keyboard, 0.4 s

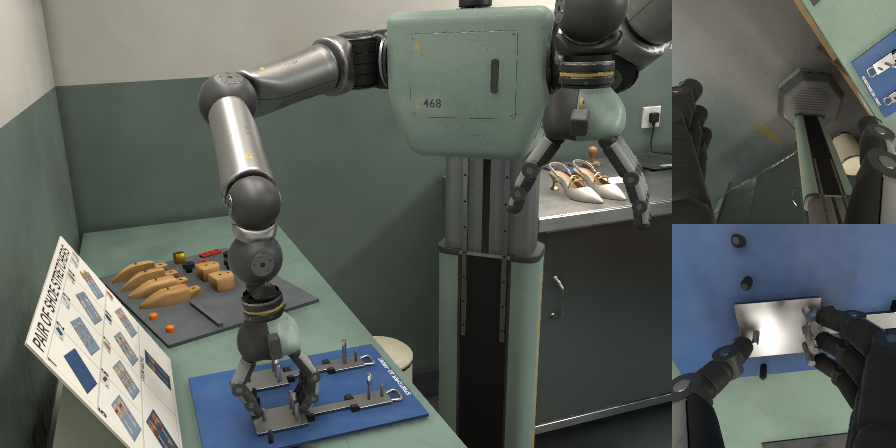R -108 537 871, 8 100 1, 95 -7 31, 54, tips 0 -37 145, 23 35 147, 0 35 147, -23 33 147. L 288 222 780, 0 100 0, -89 0 45, 126, tips 0 76 145, 23 -74 147, 0 -74 147, -23 -74 147. Base. Camera 1429, -1 29 96, 100 4 0

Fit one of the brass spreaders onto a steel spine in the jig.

R> r29 w1 z8 thumb 0 -3 0 index 0 1 0 middle 0 2 0 ring 0 3 0
